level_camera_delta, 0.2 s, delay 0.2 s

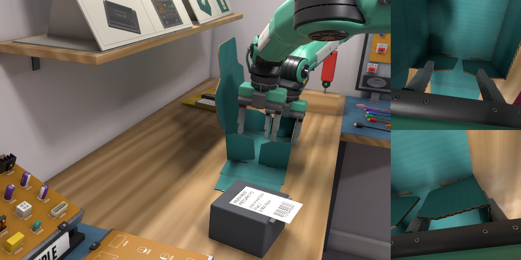R 277 454 1151, -5 100 -4, 93 3 -37, 75. L 174 378 986, -4 100 1, 94 4 -35, 74. Base. Camera 468, 2 36 93, 100 -5 0

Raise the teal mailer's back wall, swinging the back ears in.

R501516500498501497499 L499518499499500495497 B500500500
